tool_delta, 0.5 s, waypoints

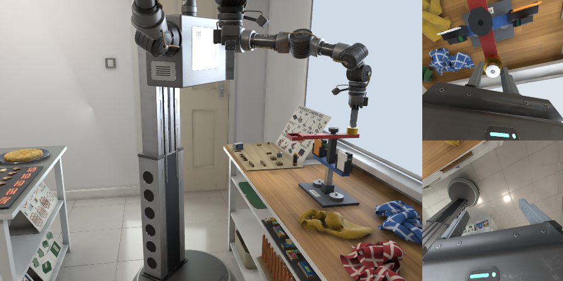R 50 71 972, 0 100 0, -3 0 -100, 110. L 595 310 1442, -1 100 -2, 29 2 96, 37. Base. Camera 629, 0 26 97, 100 0 0

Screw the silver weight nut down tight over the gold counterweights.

R500499500 L500500500500500500487
